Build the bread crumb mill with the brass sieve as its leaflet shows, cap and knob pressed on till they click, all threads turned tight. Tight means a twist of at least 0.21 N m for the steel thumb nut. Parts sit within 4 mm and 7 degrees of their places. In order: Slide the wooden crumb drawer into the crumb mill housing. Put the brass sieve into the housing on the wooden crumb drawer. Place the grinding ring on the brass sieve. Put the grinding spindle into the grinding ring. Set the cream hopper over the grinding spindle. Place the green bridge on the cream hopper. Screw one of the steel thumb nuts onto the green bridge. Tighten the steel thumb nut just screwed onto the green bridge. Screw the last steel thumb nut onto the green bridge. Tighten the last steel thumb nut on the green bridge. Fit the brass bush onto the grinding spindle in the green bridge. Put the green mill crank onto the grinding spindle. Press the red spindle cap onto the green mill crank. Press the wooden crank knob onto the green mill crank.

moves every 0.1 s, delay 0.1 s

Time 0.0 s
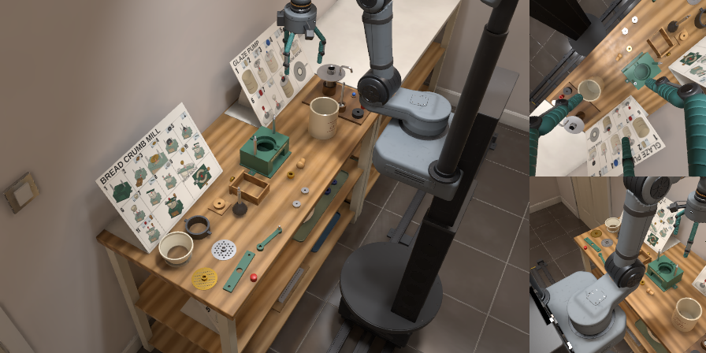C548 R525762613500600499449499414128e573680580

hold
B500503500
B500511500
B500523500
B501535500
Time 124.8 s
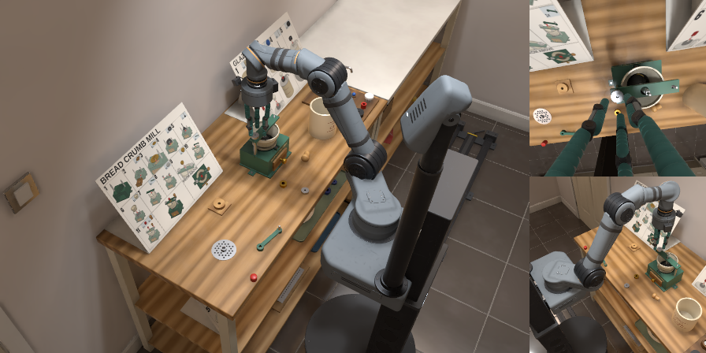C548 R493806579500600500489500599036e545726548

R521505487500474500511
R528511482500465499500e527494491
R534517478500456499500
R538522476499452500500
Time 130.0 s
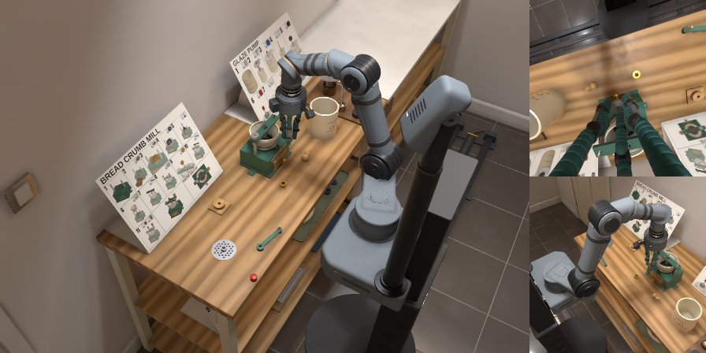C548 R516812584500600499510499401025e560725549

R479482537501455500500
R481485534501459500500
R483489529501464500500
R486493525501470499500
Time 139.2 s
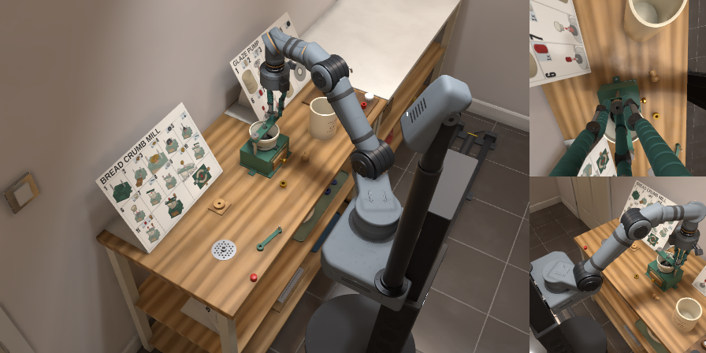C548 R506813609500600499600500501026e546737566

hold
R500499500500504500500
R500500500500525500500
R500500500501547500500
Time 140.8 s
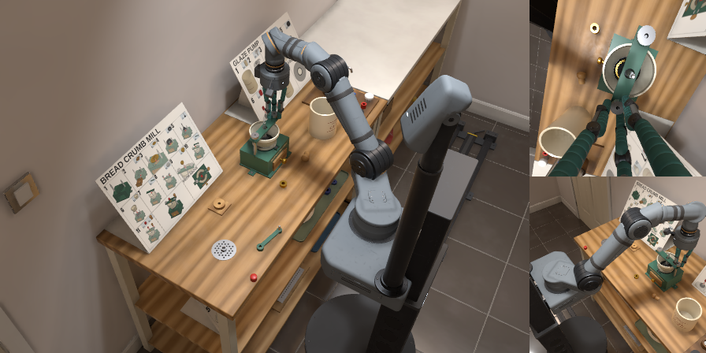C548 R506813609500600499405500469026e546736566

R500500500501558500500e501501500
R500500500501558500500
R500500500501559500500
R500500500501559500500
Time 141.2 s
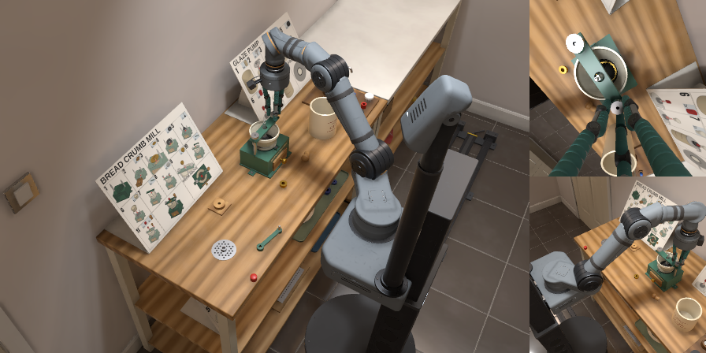C548 R506813609500600499423501564026e546736565

R500500500501558500500
R500500500500558499500e499501500
R500500500500558499500
R500500500501558500500
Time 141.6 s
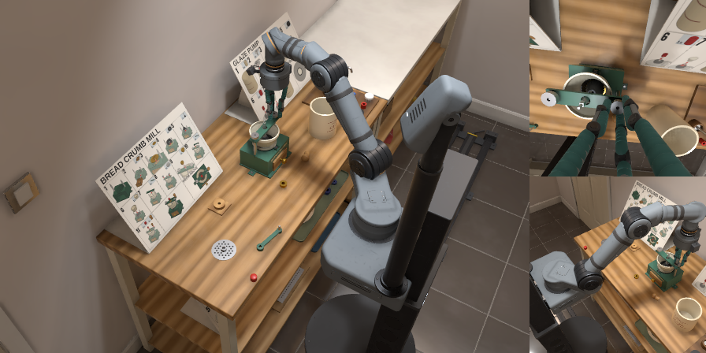C548 R506813609500600499490501600026e545736565

R500500500501559500500
R500500500500559499500e500501499
R500500500500558499500
R500500500501554500500
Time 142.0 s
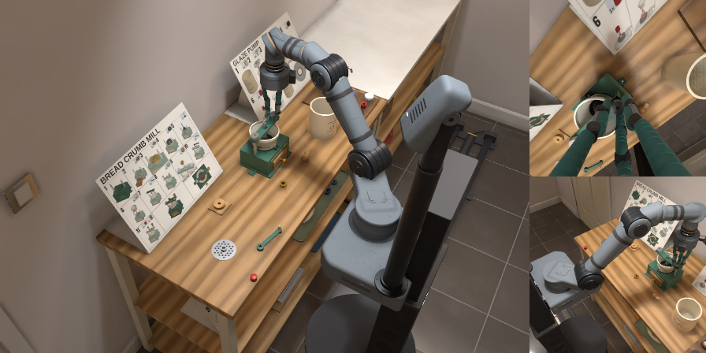C548 R506813609500600499572501570026e545736565

R500500500501534500500
hold
hold
R500500500500500499500
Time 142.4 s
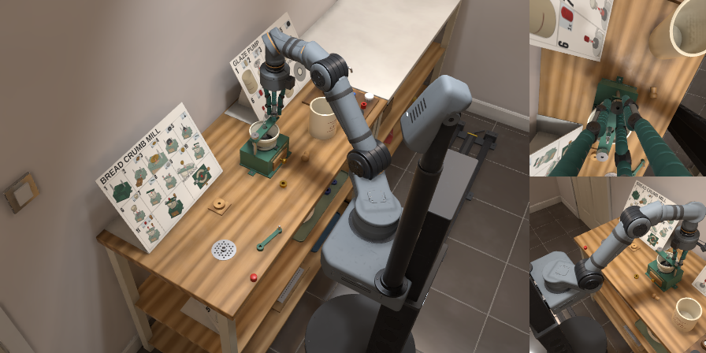C548 R506813609500600499589500545026e545735565

hold
hold
R500500500500500500510
hold
hold
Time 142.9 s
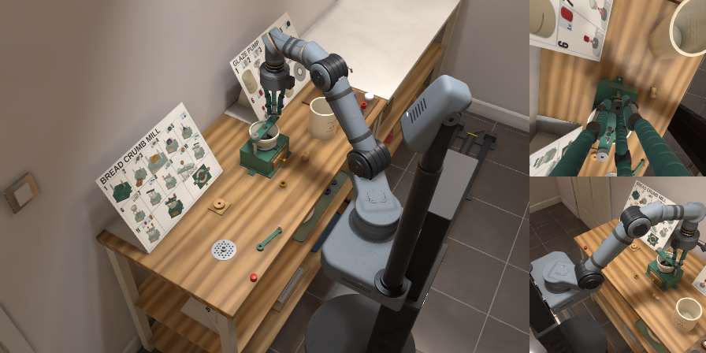C548 R506813609500600499589501545027e545735565

hold
R500500500500496500500
R500500500500475500500
R500500500500453500500
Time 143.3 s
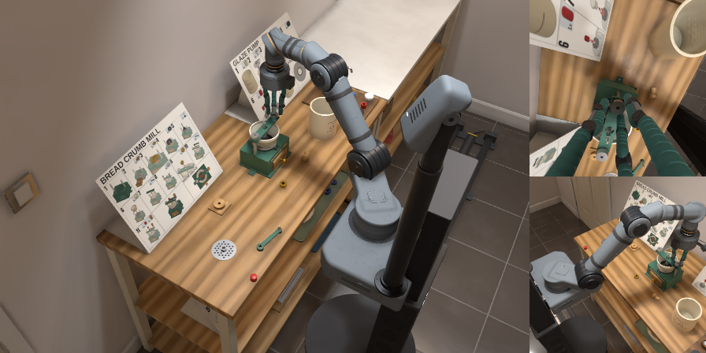C548 R506813609500600499585500552036e545735565

R500500500500443499500
R500500500500442499500e501504502
R500500500499442500500
R501500500499442500500
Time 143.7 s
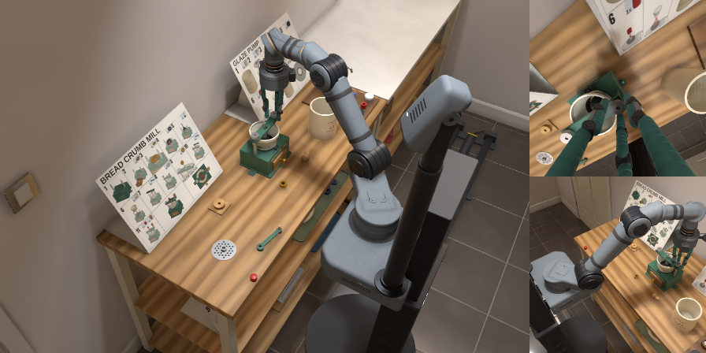C548 R506813609501600499506501600036e545736565

R500500500499442500500
R499500500499441500500
R500500500500441500500
R500500500500442500500
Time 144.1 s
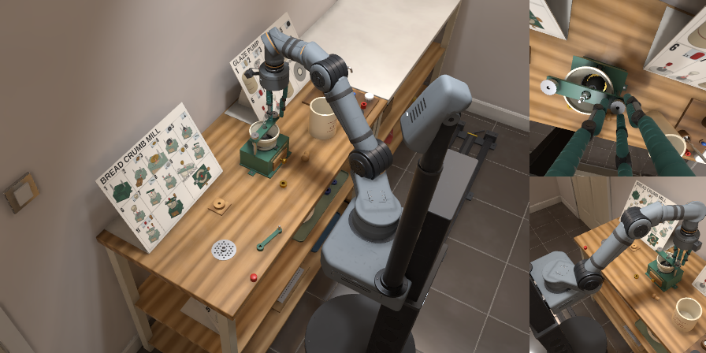C548 R506813609501600499433501574036e545736565

R500500500499442500500
R500500500499442500500e502504502
R500500500499442500500
R501500500499442500500
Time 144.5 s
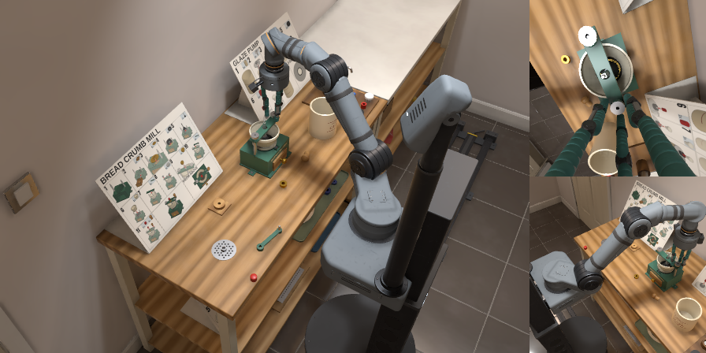C548 R506814609501600499400501495036e546737566

R500500500500441500500
R499500500500441500500
R500500500499442500500
R500500500499442500500
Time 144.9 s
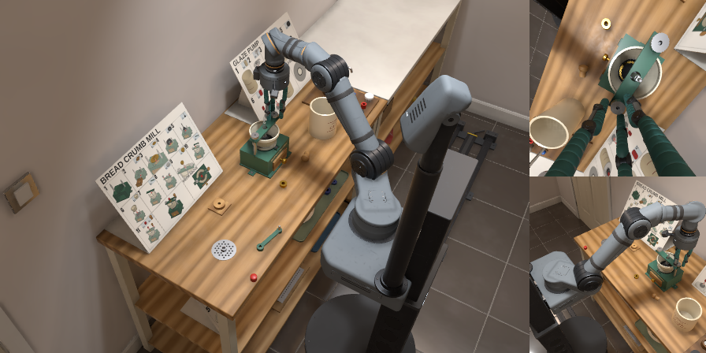C548 R506813609500600500442500419036e546736565

R500500500500442500500
R500500500500442500500e501503501
R500500500500442499500
R500500500500441499500
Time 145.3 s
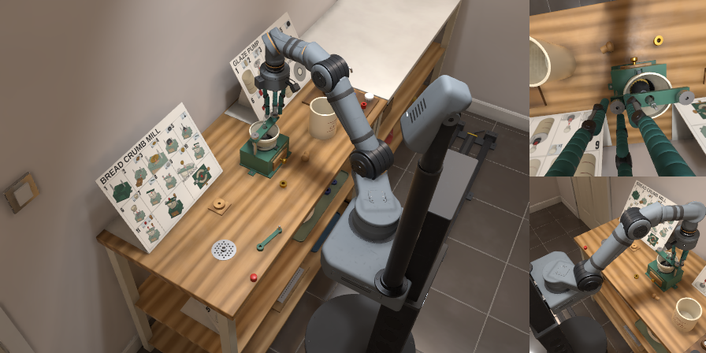C548 R506813609500600500527500404036e546737566

R500500500499441500500
R500500500499442500500
R500500500500442500500
R500500500500446500500
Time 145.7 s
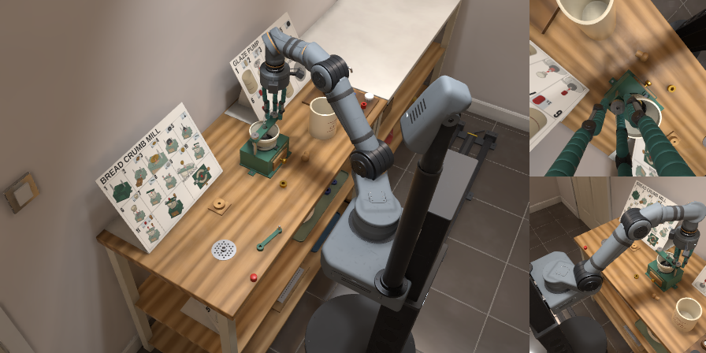C548 R506813609500600499592500461036e546736565

R500500500500467499500
R500500500500489499480
hold
hold
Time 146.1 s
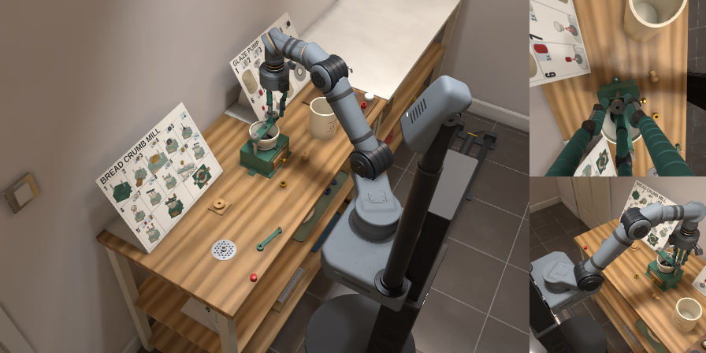C548 R506813609501600499600499501034e545737566

hold
hold
hold
hold
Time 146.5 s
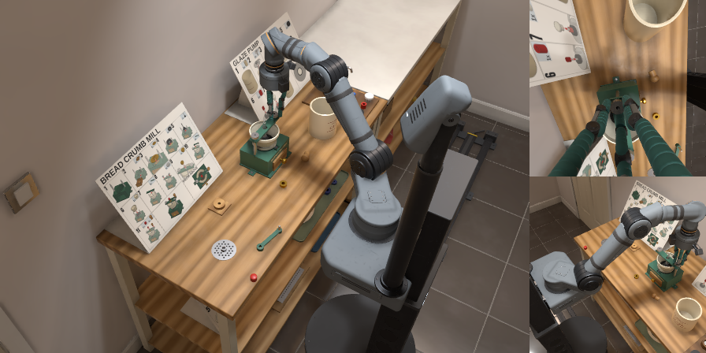C548 R506813609501600499600499501026e545737566

hold
R500500500500504500500
R500500500500524500500e503502500
R500500500501547500500
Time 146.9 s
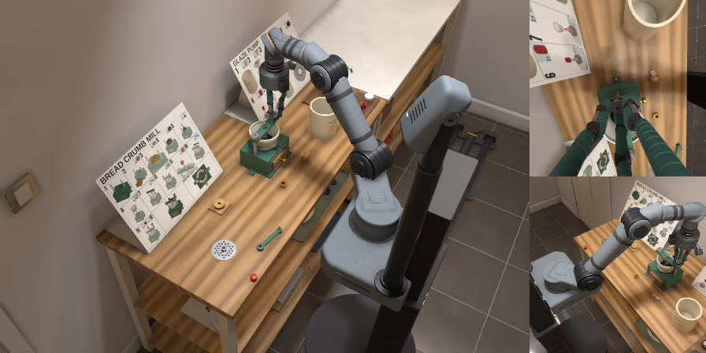C548 R506813609501600499600499493026e546737566

R500500500501557500500
R500500500501558500500
R500500500501558500500
R500500500501558500500e502501499
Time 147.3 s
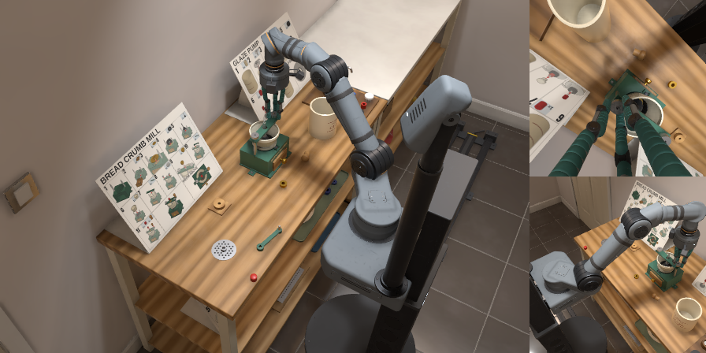C548 R506813609501600499551499414026e545736566

R500500500501558500500
R500500500501559501500
R500500500501559500500
R500500500501558500500
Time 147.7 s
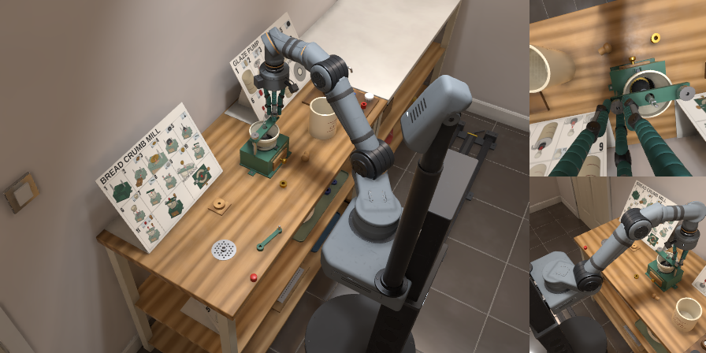C548 R506813609501600499476499403026e545737566

R500500500501558500500
R500501500501558500500e502502500
R500501500501558500500
R500501500501558500500
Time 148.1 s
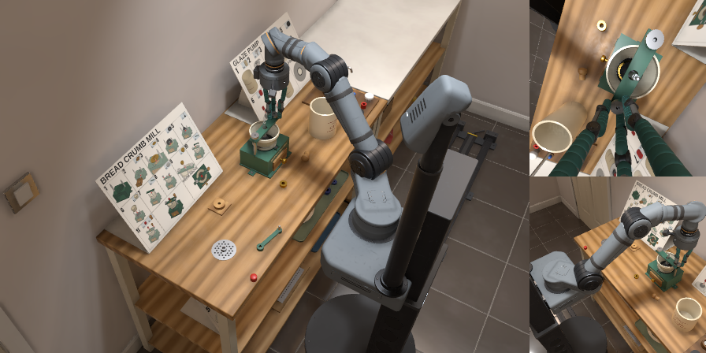C548 R506814609501600499409500458026e545737566

R500501500501559500500
R500501500501559500500
R500501500501558500500
R500501500501558500500
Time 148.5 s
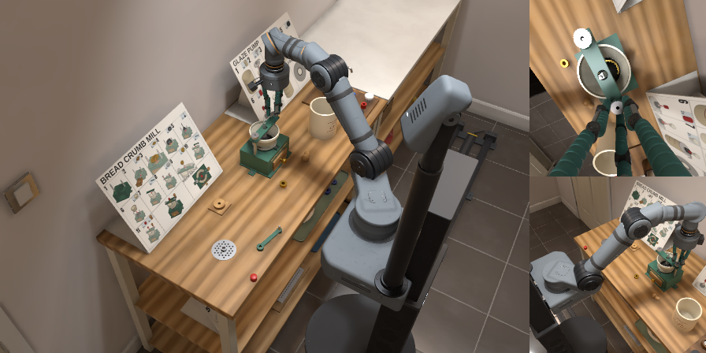C548 R506814609500600499411501545026e545736566

R500501500501559500500e501501500
R500501500501559500500
R500501500501558500500
R500501500501558500500
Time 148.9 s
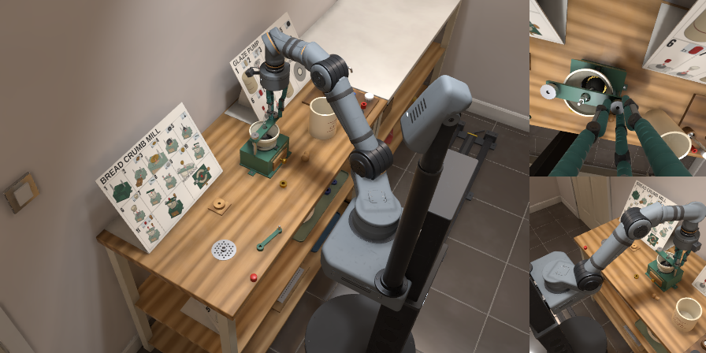C548 R506814609500600499479501598026e545736565

R500501500501558500500
R500501500500558499500e500501499
R500501500500559499500
R500501500500555500500
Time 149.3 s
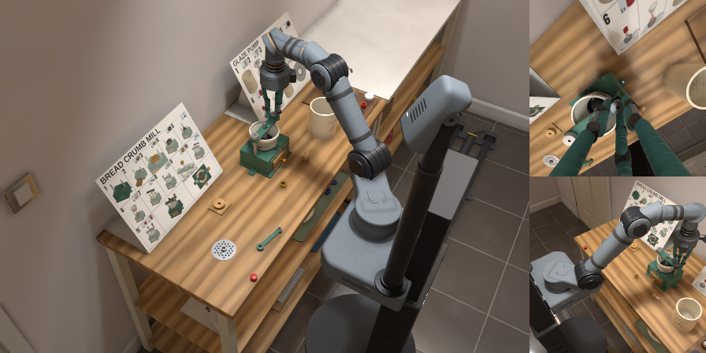C548 R506814609500600499563501578026e545736565

R500501500500533500500
R500501500500511499500
hold
hold
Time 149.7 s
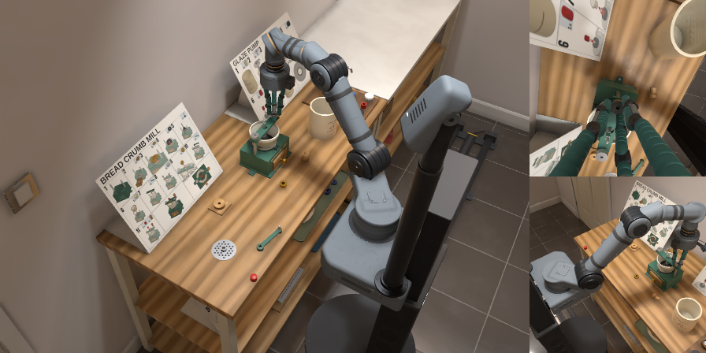C548 R506814609500600499589500545026e545735565

R500501500500500500510
hold
hold
hold
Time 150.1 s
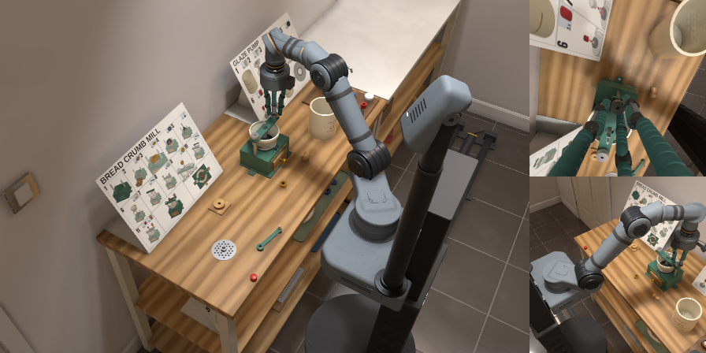C548 R506814609500600499589500545036e545735565

R500499500500495500500
R500499500500475500500
R500500500500453500500
R500500500500443500500e502503501
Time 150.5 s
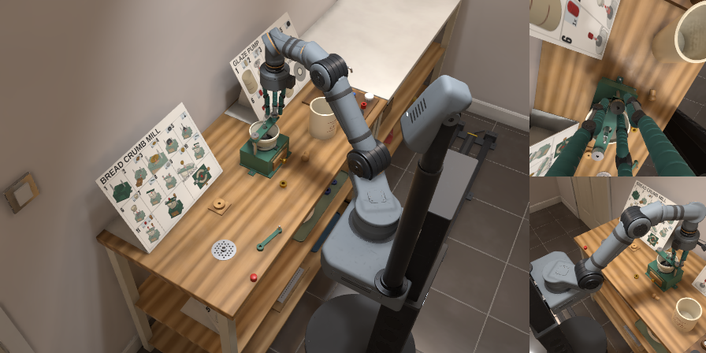C548 R506814609500600499574501567036e545735565

R500500500500442500500
R501500500500442500500
R500500500500442500500
R499500500499442500500
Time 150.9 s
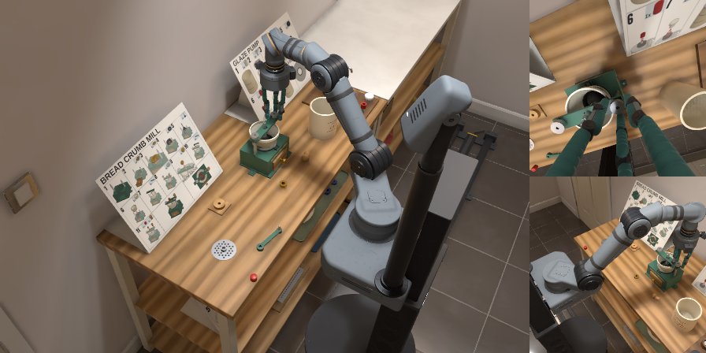C548 R506814609500600499494501600036e546736565

R500500500499441500500
R500500501500441500500
R500500500500442500500
R500500500500442500500e501503502
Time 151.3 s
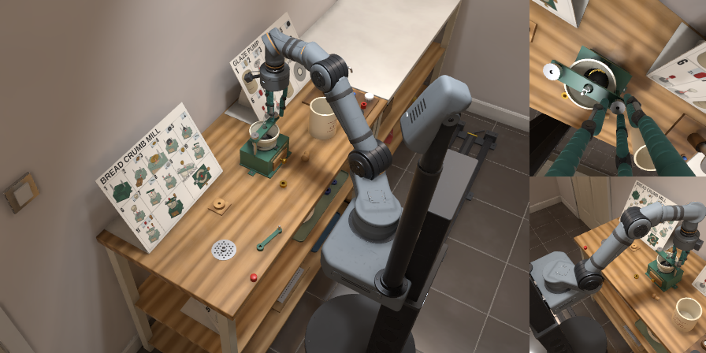C548 R506814609500600499418501558036e545736565

R500500500499442500500
R501500500499442500500
R500500500500442500500
R499500500500442500500
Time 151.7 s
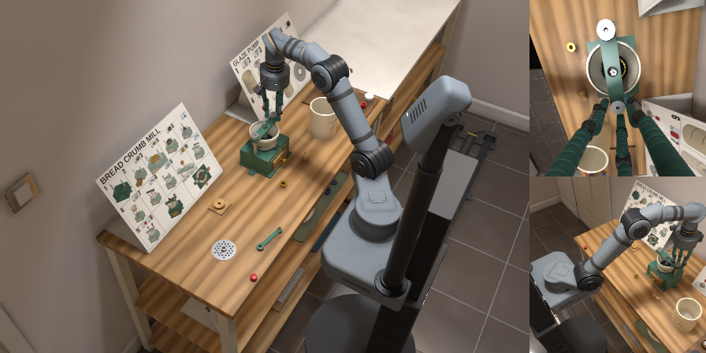C548 R506814609500600499404500473036e546736565

R500500500499442499500
R500501500499441499500
R500501500500441500500
R500500500500442500500e503502501
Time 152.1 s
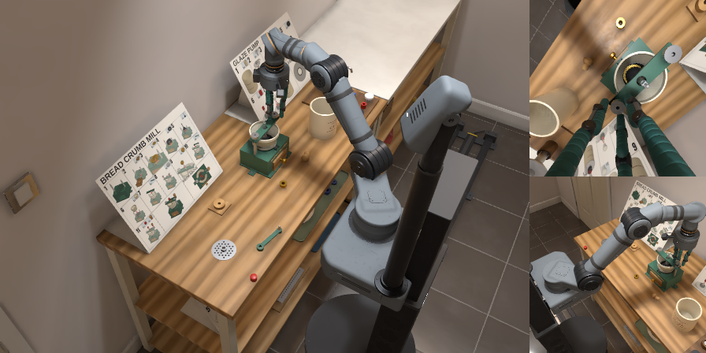C548 R506814609501600499462499408036e546736565

R500499500499442500500
R500500500499442500500
R500501500500442500500
R500500500500442500500
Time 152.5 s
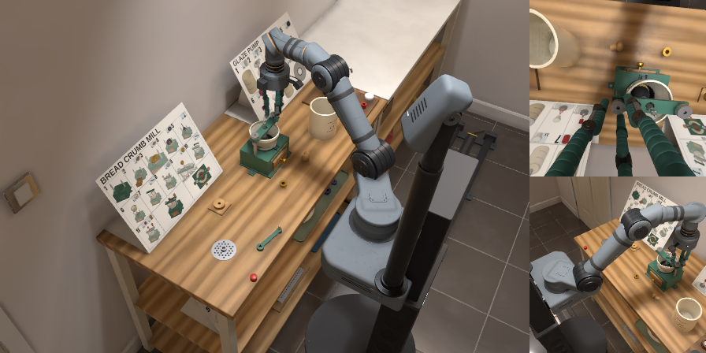C548 R506814609500600499548499412036e546737566

R501499500500442499500
R500500500500442499500
R499500500499445500500e500503501
R500500500499466500500
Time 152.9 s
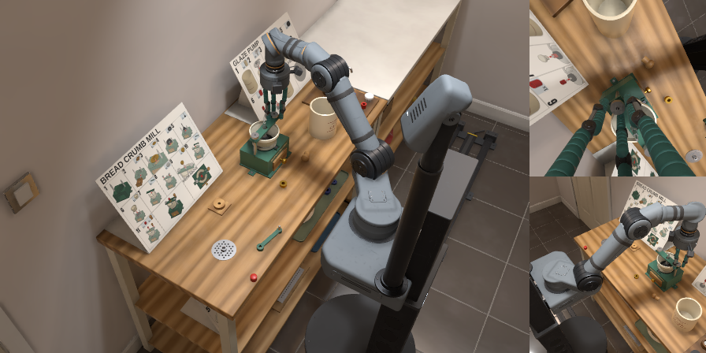C548 R506814609500600499598499481036e546737566

R501500500500489500480
R500500500
hold
hold
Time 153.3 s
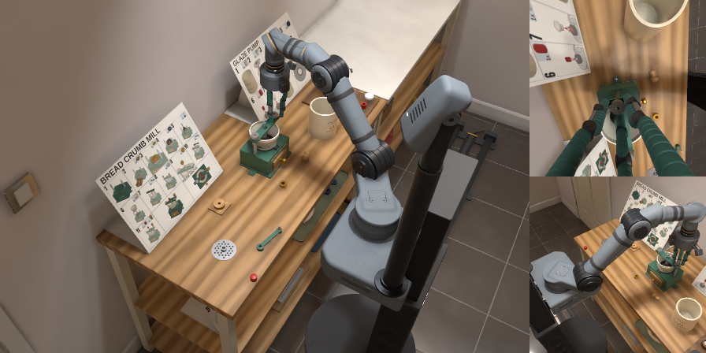C548 R506814609500600499600500501028e546737566

R500500500500500500500
hold
hold
hold
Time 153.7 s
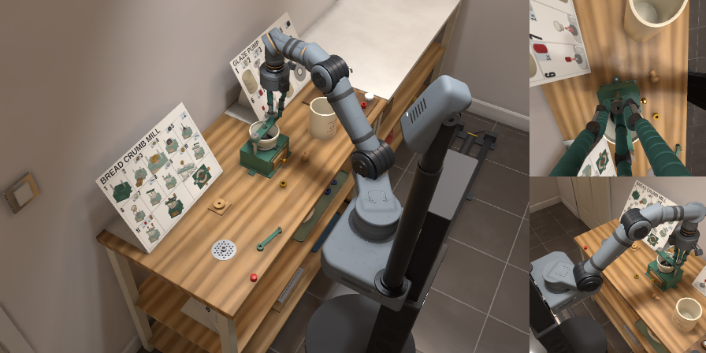C548 R506814609500600499600500501026e546737566

R500500500500504500500
R500500500500525500500
R500500500500547500500
R500500500500556500500
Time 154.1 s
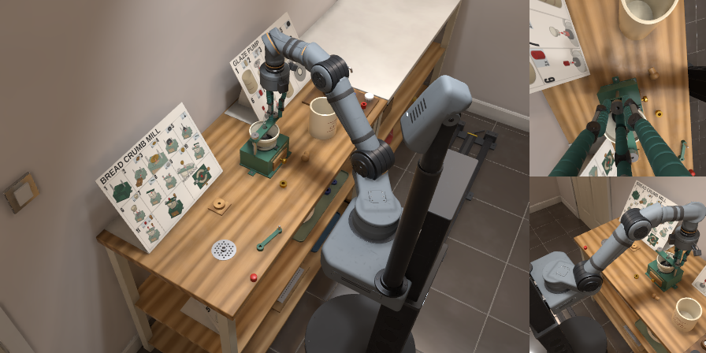C548 R506814609500600499597500475026e546737566

R500500500501558500500e501502501
R500500500501559500500
R500500500500558500500
R500500500500558500500
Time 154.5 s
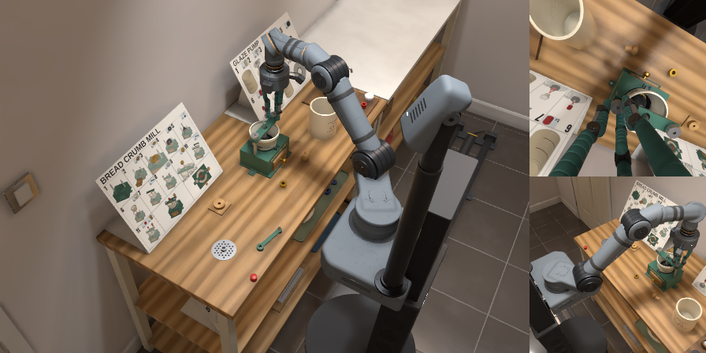C548 R506814609500600499541499409026e546737566

R500500500501559500500
R500500500501559500500
R500500500501558500500
R500500500501558500500e501502500
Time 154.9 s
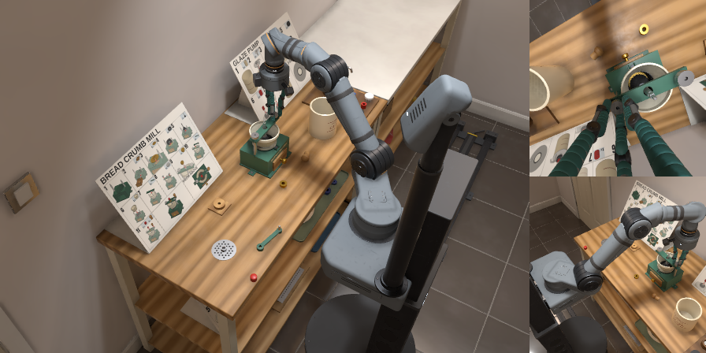C548 R506814609501600499454499411026e545736566

R500500500501558500500
R500500500501559500500
R500500500501559500500
R500500500501558500500
